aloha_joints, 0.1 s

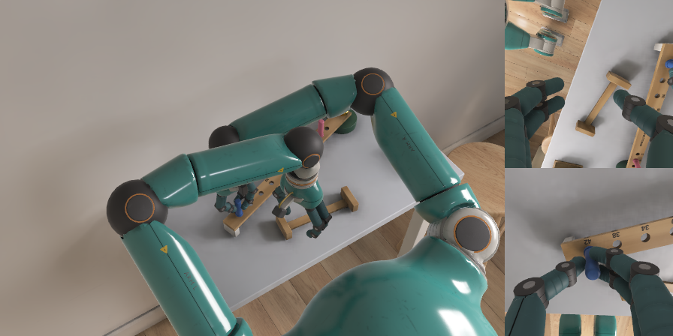R joints 141 39 -95 92 111 -80 163, 491 26 86, 3 -3 -100, 10 -99 3, 4, tips 0 -11 146, 12 9 147, -12 12 147. L joints 153 42 -84 113 -56 81 116, 333 -40 175, -1 0 -100, 96 28 -1, 54, tips 0 36 145, 12 -35 146, -12 -35 147. Torso joints 324. Base. Camera -128 320 1138, 52 -29 -80, -54 -84 -5
[2.679, 0.740, -1.463, 1.967, -0.981, 1.421, 2.027, 0.43, 0.000, 0.036, 0.145, 0.012, -0.035, 0.146, -0.012, -0.035, 0.147, 2.466, 0.681, -1.650, 1.607, 1.933, -1.389, 2.850, 0.04, 0.000, -0.011, 0.146, 0.012, 0.009, 0.147, -0.012, 0.012, 0.147, 0.324, 0.000, 0.000, 0.000]

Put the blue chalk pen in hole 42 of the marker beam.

[2.679, 0.741, -1.463, 1.967, -0.980, 1.421, 2.028, 0.43, 0.000, 0.037, 0.145, 0.012, -0.035, 0.146, -0.012, -0.035, 0.147, 2.490, 0.691, -1.624, 1.585, 1.963, -1.430, 2.831, 0.05, 0.000, -0.013, 0.146, 0.012, 0.010, 0.147, -0.012, 0.013, 0.147, 0.324, 0.000, 0.000, 0.000]
